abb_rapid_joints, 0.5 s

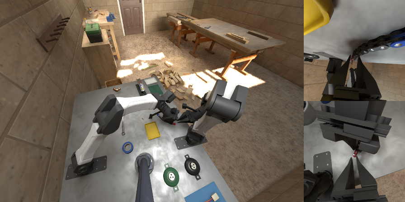R joints -43 -7 149 66 60 42, 181 -262 45, 5 64 -77, 100 -6 1, 12. L joints 68 46 70 37 56 -47, 199 -221 15, -38 -57 -73, 84 -55 -1, 21. Camera -86 -18 640, 62 -15 -77, -23 -97 0
T_ROB_R: MoveAbsJ [-43.4,-7.1,148.6,66.2,59.9,42.4], vmax, fine, tool0;
T_ROB_R: g_MoveTo 12.1;
T_ROB_L: MoveAbsJ [67.6,45.7,70.5,36.5,55.6,-46.6], vmax, fine, tool0;
T_ROB_L: g_MoveTo 20.9;

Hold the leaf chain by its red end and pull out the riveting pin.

T_ROB_R: g_MoveTo 12.3;
T_ROB_L: MoveAbsJ [67.3,46.2,70.0,37.0,53.9,-46.5], vmax, fine, tool0;
T_ROB_L: g_MoveTo 13.3;
